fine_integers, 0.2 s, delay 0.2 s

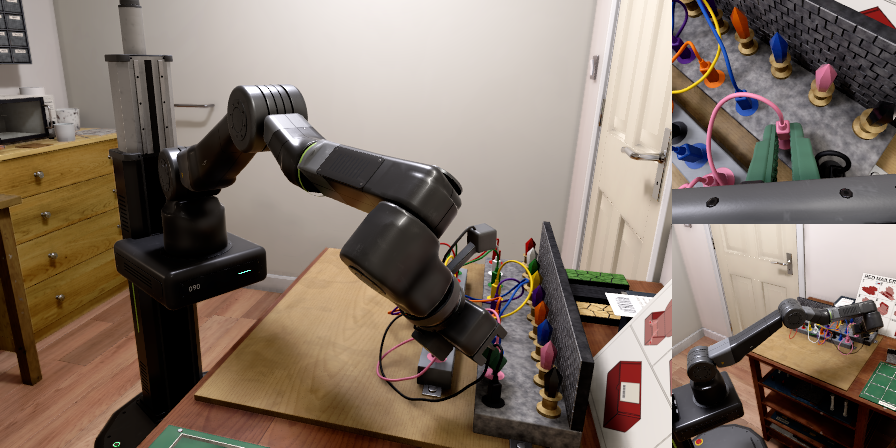R 848 -31 64, 19 67 -72, 96 -28 0, 11. Camera 1119 -547 407, -69 66 -30, 69 73 0
84804,-3092,6442,-20450,-15410,-8232,1055

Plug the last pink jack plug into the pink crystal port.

84767,-3155,5864,-20458,-15407,-8222,0
